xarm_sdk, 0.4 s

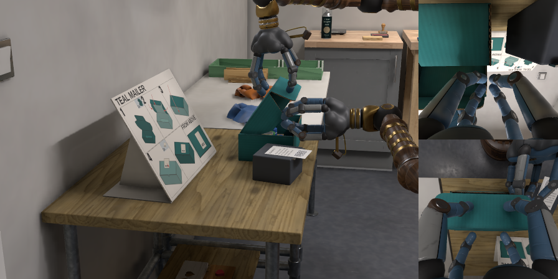R 756 -186 211, -15 0 -99, 69 71 -10, 94, tips 0 -57 179, 58 1 179, 0 57 179, -57 0 179. L 712 -74 138, 100 -1 -5, -3 71 -70, 16, tips 0 16 178, 17 0 178, 1 -19 179, -15 1 177. Base. Camera 556 1637 600, 21 -93 -29, -98 -22 -2
right.set_servo_cartesian([755.6, -186.0, 211.3, -174.1, -6.2, 135.3])
right.set_gripper_position(409)
right.move_thumb(0.0, -56.8, 178.9)
right.move_index(57.9, 0.6, 179.1)
right.move_middle(0.0, 56.9, 178.9)
right.move_ring(-56.9, 0.0, 178.8)
left.set_servo_cartesian([712.3, -73.6, 137.7, -94.2, 45.5, -93.7])
left.set_gripper_position(70)
left.move_thumb(0.0, 16.4, 178.0)
left.move_index(17.2, 0.2, 178.0)
left.move_middle(0.9, -19.3, 178.8)
left.move_ring(-15.0, 0.8, 176.8)
base.move(0.0, 0.0, 0.0)

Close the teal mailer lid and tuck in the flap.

right.set_servo_cartesian([759.0, -187.0, 197.2, -174.3, -6.2, 135.3])
right.move_thumb(0.0, -56.6, 179.0)
right.move_index(51.7, 3.0, 178.8)
right.move_middle(0.0, 57.7, 178.8)
right.move_ring(-56.7, 0.0, 178.9)
left.set_servo_cartesian([690.9, -56.6, 120.1, -108.1, 35.6, -100.3])
left.move_thumb(0.0, 18.4, 179.0)
left.move_index(17.9, 0.4, 177.8)
left.move_middle(-0.1, -17.3, 177.8)
left.move_ring(-17.9, 0.8, 178.7)
